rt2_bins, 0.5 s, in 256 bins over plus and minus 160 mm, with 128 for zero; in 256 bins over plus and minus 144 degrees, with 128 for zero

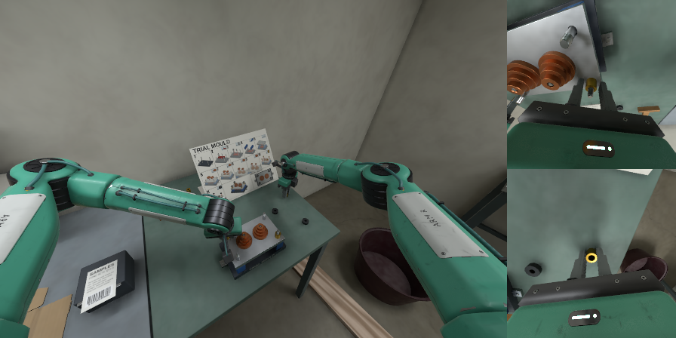R 771 -176 18, 0 -1 -100, 77 -63 1, 20. L 492 91 89, 33 3 -94, -9 100 0, 30. Base. Camera 144 -1 639, 81 -1 -59, -1 -100 0

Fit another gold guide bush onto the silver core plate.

0 127 129 137 128 128 128 255 128 128 137 128 128 128 188 128 128 128
